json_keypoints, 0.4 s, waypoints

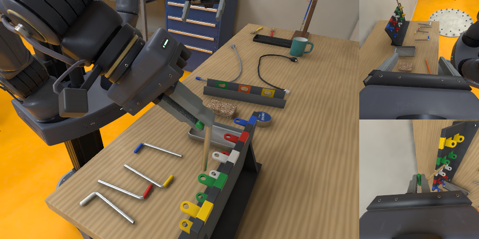R 705 -166 1175, 62 44 -64, -66 -15 -74, 10. L 356 299 1158, 33 -74 -58, -94 -30 -15, 110. Camera 850 -385 1378, -51 60 -62, 75 66 2
{"right": {"points": [629.8, -219.2, 1251.8, 714.3, -163.8, 1185.5, 694.8, -168.2, 1163.6]}, "left": {"points": [316.1, 387.8, 1227.6, 294.4, 279.2, 1147.8, 416.9, 317.9, 1167.8]}}

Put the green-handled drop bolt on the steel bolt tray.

{"right": {"points": [565.3, -165.0, 1248.4, 629.6, -96.9, 1172.7, 619.8, -107.0, 1158.0]}, "left": {"points": [315.8, 387.8, 1227.6, 294.2, 279.3, 1147.8, 416.7, 317.9, 1167.9]}}
